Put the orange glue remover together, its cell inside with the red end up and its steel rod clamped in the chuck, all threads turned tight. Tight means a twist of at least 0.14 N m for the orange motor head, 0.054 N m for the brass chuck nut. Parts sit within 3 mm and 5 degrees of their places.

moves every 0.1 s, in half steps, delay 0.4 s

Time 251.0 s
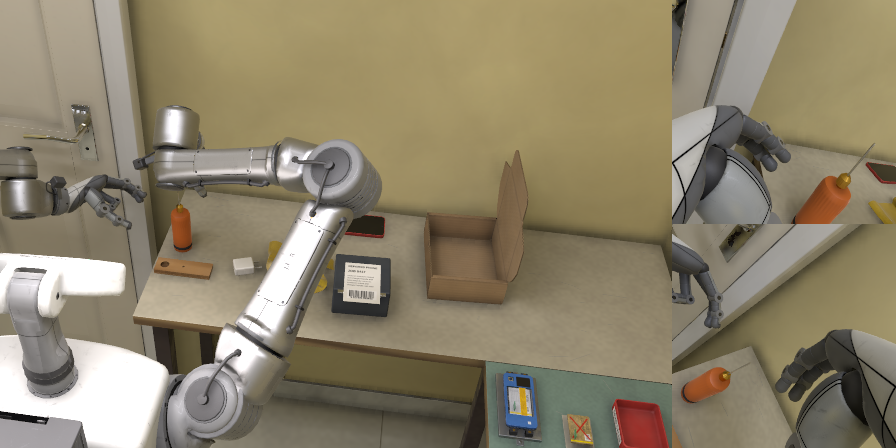C540 R444745572529595509471500596059t512513634i525588636m507589636r489544571e513683495 L406777586586550492490500400074t511494634i526404635m507403635r489456571e303708519

hold
hold
hold
R500500496
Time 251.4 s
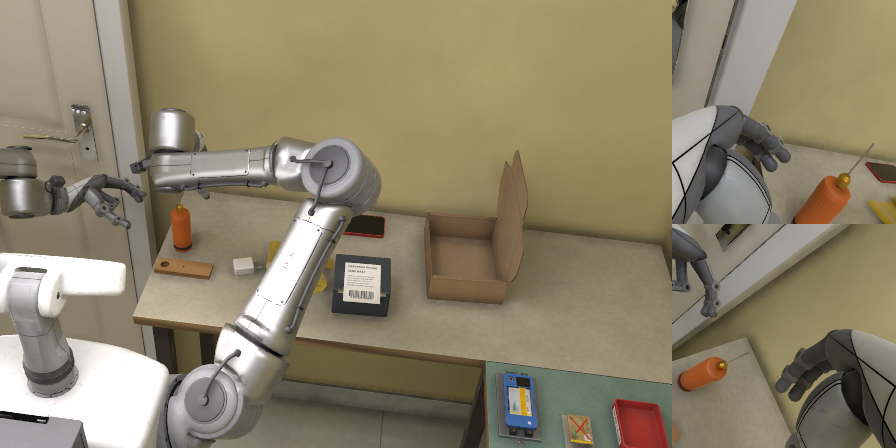C540 R445744570533594509473500596059t512513634i525588636m507589636r489544571e512681495 L405777586586550492490500400074t511494634i526404635m507403635r489456571e303708519

hold
R502498496
hold
R502498496
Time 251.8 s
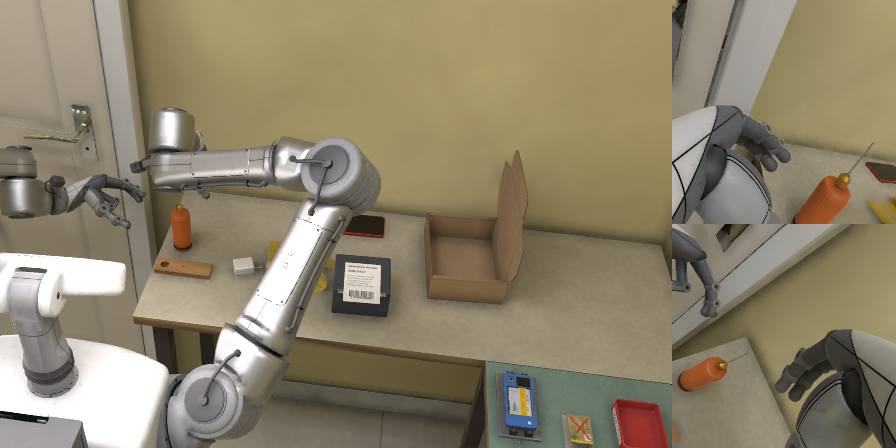C540 R445744570533594509473500596059t512513634i525588636m507589636r489544571e512681495 L405777585586550492490500400074t511494634i526404635m507403635r489456571e303708519

hold
hold
hold
hold
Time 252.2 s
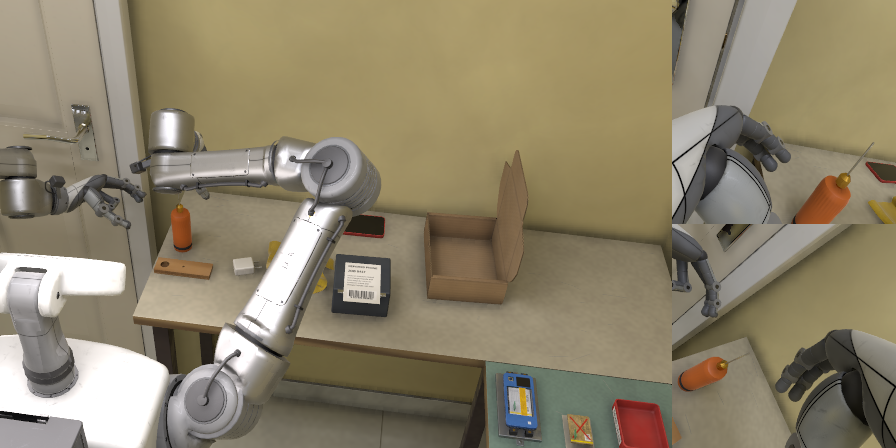C540 R445744570533594509473500596059t512513634i525588636m507589636r489544571e512681494 L405777585586550492490500400074t511494634i526404635m507403635r489456571e303708519

hold
hold
hold
hold
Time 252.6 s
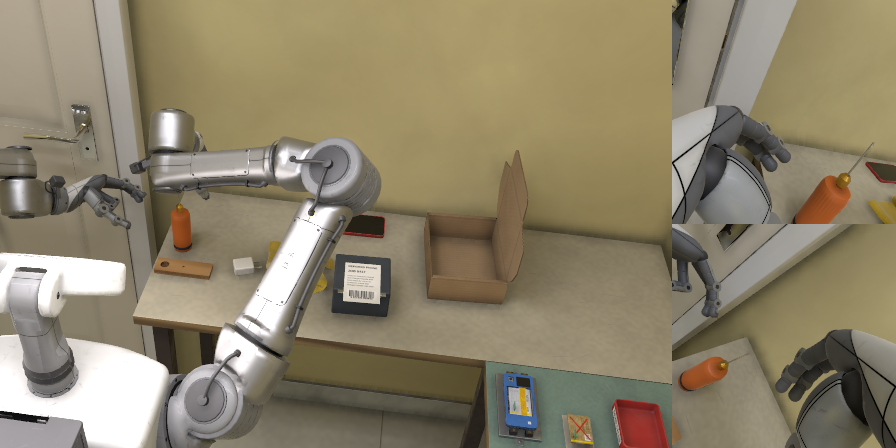C540 R445744569533594509473500596059t512513634i525588636m507589636r489544571e512681494 L405777585586550492490500400074t511494634i526404635m507403635r489456571e303708519

hold
hold
hold
hold
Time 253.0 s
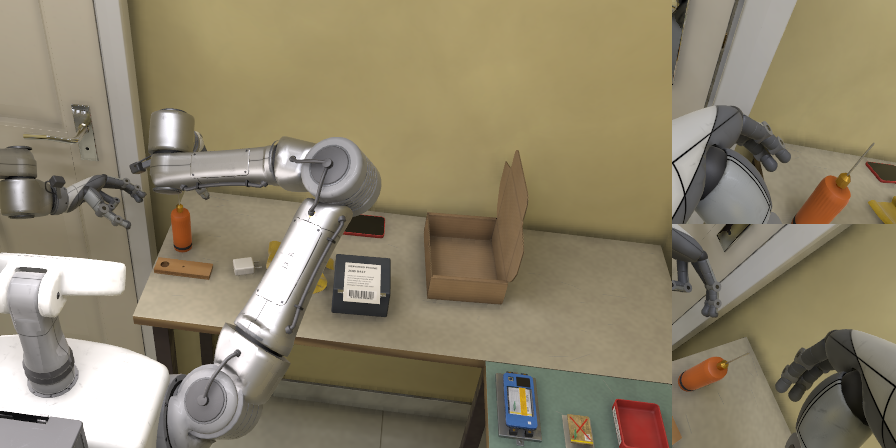C540 R445744569533594509473500596059t512513634i525588636m507589636r489544571e512681494 L405777585586550492490500400074t511494634i526404635m507403635r489456571e303708519

hold
hold
hold
hold
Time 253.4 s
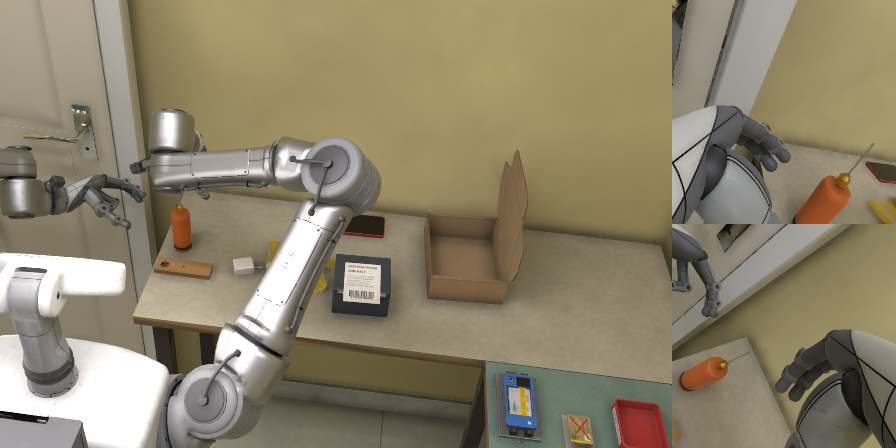C540 R445744569533594509473500596059t512513634i525588636m507589636r489544571e512681494 L405777585586550492490500400074t511494634i526404635m507403635r489456571e303708519

hold
hold
hold
hold
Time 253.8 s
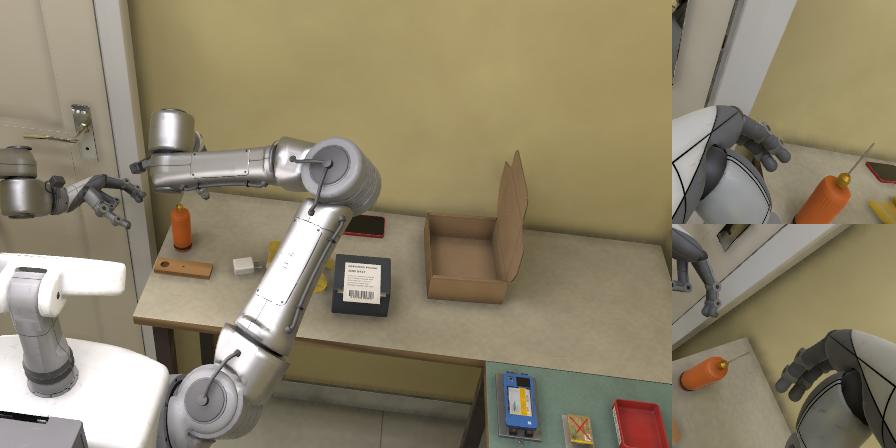C540 R445744569533594509473500596059t512513634i525588636m507589636r489544571e512681494 L405777585586550492490500400074t511494634i526404635m507403635r489456571e303708519

hold
